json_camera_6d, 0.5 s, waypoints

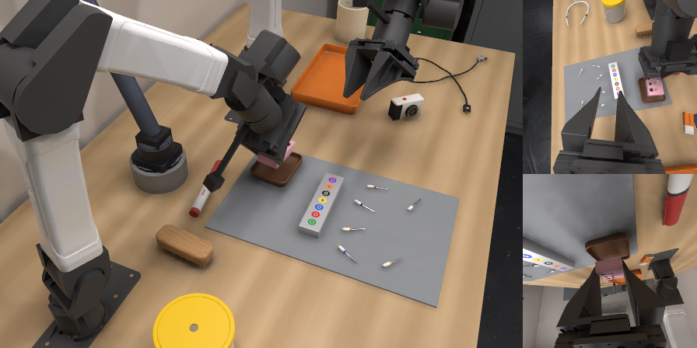R 14 -30 868, 31 24 92, -84 -38 38, 39. L 150 -130 779, -32 95 -1, -70 -22 67, 30. Camera 625, 0 -73 -68
{"right": {"position": [0.014, -0.030, 0.868], "rotation": [-0.443, 0.893, -0.080, -0.840, -0.383, 0.384], "gripper": 0.039}, "left": {"position": [0.150, -0.130, 0.779], "rotation": [-0.636, -0.223, -0.739, -0.704, -0.224, 0.674], "gripper": 0.030}}

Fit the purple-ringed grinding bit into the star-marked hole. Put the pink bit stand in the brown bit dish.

{"right": {"position": [0.015, -0.029, 0.873], "rotation": [-0.443, 0.893, -0.080, -0.840, -0.383, 0.384], "gripper": 0.029}, "left": {"position": [0.169, -0.135, 0.795], "rotation": [-0.621, -0.218, -0.753, -0.729, -0.192, 0.657], "gripper": 0.029}}
